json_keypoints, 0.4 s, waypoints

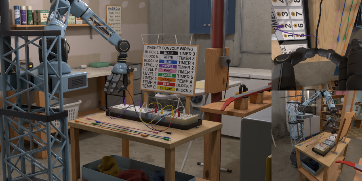R 660 17 190, -8 3 -100, -98 20 9, 4, tips 0 -15 158, 30 104 173, 0 12 162, -30 94 177. Base. Camera -1436 -1426 607, 83 53 -16, 53 -85 -1
{"arm": {"points": [669.5, 13.3, 309.4, 671.2, 14.9, 188.8, 648.2, 19.7, 190.9], "thumb": [0.0, -15.4, 158.2], "index": [30.3, 103.8, 172.9], "middle": [0.0, 11.5, 162.4], "ring": [-30.3, 94.4, 176.6]}, "base": [0.0, 0.0, 0.000]}

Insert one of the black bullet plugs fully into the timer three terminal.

{"arm": {"points": [752.9, -7.8, 296.5, 747.0, -60.8, 188.6, 727.4, -57.4, 189.8], "thumb": [0.0, 6.6, 142.2], "index": [30.3, 106.7, 171.0], "middle": [0.0, -24.5, 132.2], "ring": [-30.3, 93.4, 176.6]}}
